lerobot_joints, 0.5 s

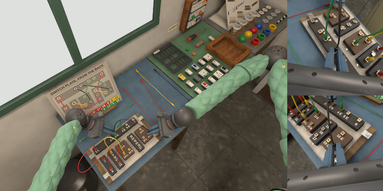R joints 97 49 -110 133 -129 40 47, 632 -33 74, 41 58 -71, 82 -57 0, 7. L joints 91 41 -101 90 -43 79 -95, 758 113 71, -50 -50 -70, -71 71 0, 7. Torso joints 584. Base. Camera 394 245 1028, 38 -35 -86, -66 -75 2
{"right_j1.pos": 96.9, "right_j2.pos": 49.5, "right_j3.pos": -109.5, "right_j4.pos": 133.0, "right_j5.pos": -129.2, "right_j6.pos": 39.7, "right_j7.pos": 46.6, "right_grip.pos": 7, "left_j1.pos": 91.2, "left_j2.pos": 40.5, "left_j3.pos": -101.2, "left_j4.pos": 90.1, "left_j5.pos": -43.4, "left_j6.pos": 79.2, "left_j7.pos": -94.5, "left_grip.pos": 7, "t1.pos": 583.7, "forward.pos": 0.0, "left.pos": 0.0, "turn_left.pos": 0.0}

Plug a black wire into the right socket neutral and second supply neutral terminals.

{"right_j1.pos": 96.5, "right_j2.pos": 49.3, "right_j3.pos": -109.6, "right_j4.pos": 132.7, "right_j5.pos": -129.4, "right_j6.pos": 39.6, "right_j7.pos": 46.5, "right_grip.pos": 0, "left_j1.pos": 90.9, "left_j2.pos": 40.5, "left_j3.pos": -101.2, "left_j4.pos": 89.9, "left_j5.pos": -43.8, "left_j6.pos": 79.0, "left_j7.pos": -94.7, "left_grip.pos": 0, "t1.pos": 583.1, "forward.pos": 0.0, "left.pos": 0.1, "turn_left.pos": 0.0}
